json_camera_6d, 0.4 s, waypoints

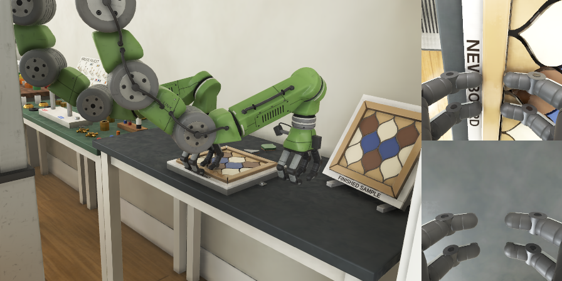R 230 108 1065, -3 96 29, 74 -18 65, 26, tips 19 -21 130, 18 21 130, -18 21 130, -18 -21 130. L -26 92 1211, -3 96 29, 71 -18 68, 20, tips 19 19 130, 18 -17 130, -18 -18 131, -18 18 130. Base. Camera 463, 3 -96 -29
{"right": {"position": [0.230, 0.108, 1.065], "rotation": [-0.671, -0.232, 0.704, 0.741, -0.175, 0.649], "gripper": 0.026, "thumb": [0.019, -0.021, 0.130], "index": [0.018, 0.021, 0.130], "middle": [-0.018, 0.021, 0.130], "ring": [-0.018, -0.021, 0.130]}, "left": {"position": [-0.026, 0.092, 1.211], "rotation": [-0.699, -0.225, 0.678, 0.714, -0.180, 0.676], "gripper": 0.020, "thumb": [0.019, 0.019, 0.130], "index": [0.018, -0.017, 0.130], "middle": [-0.018, -0.018, 0.131], "ring": [-0.018, 0.018, 0.130]}, "base": [0.000, 0.000, 0.000]}

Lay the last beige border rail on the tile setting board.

{"right": {"position": [0.231, 0.108, 1.065], "rotation": [-0.671, -0.230, 0.704, 0.741, -0.175, 0.649], "gripper": 0.026, "thumb": [0.019, -0.021, 0.130], "index": [0.018, 0.021, 0.130], "middle": [-0.018, 0.021, 0.130], "ring": [-0.018, -0.022, 0.131]}, "left": {"position": [-0.026, 0.092, 1.212], "rotation": [-0.700, -0.227, 0.677, 0.713, -0.179, 0.677], "gripper": 0.025, "thumb": [0.019, 0.022, 0.129], "index": [0.018, -0.018, 0.130], "middle": [-0.018, -0.020, 0.130], "ring": [-0.018, 0.022, 0.131]}, "base": [0.001, 0.000, 0.000]}
